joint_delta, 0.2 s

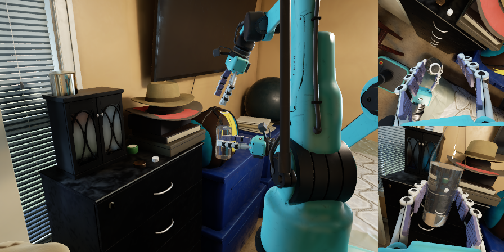R joints -47 73 138 90 53 90, 438 557 150, -17 99 0, 99 17 0, 59. L joints 35 15 103 -21 79 -78, 435 577 324, -5 39 -92, 71 66 24, 72. Torso joints 432. Camera -428 120 498, 78 55 -29, 57 -82 0

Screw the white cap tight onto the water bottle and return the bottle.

R500499500502500499495 L535532478532518580500
